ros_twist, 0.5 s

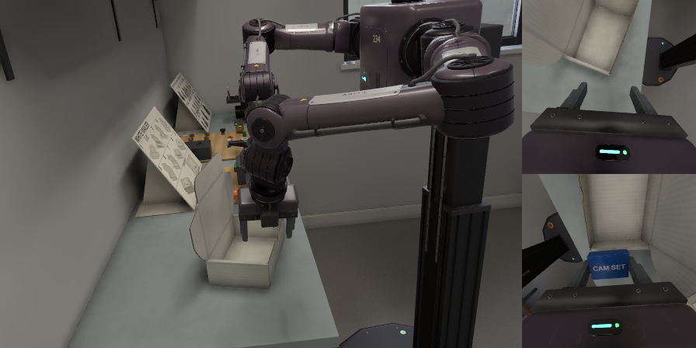R 420 -26 995, 0 0 -100, 95 -31 0, 67. L 456 244 1031, 2 -41 -91, -100 6 -5, 80. Base. Camera 542 1005 1476, -10 -92 -38, -99 14 -8

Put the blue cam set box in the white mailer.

right_twist: {linear: {x: 0.064, y: 0.063, z: -0.003}, angular: {x: 0.00, y: -0.01, z: -0.09}}
right_gripper: {position: 0.054}
left_twist: {linear: {x: 0.000, y: 0.000, z: 0.000}, angular: {x: 0.00, y: 0.00, z: 0.00}}
left_gripper: {position: 0.080}
cmd_vel: {linear: {x: 0.000, y: 0.000}, angular: {z: 0.000}}
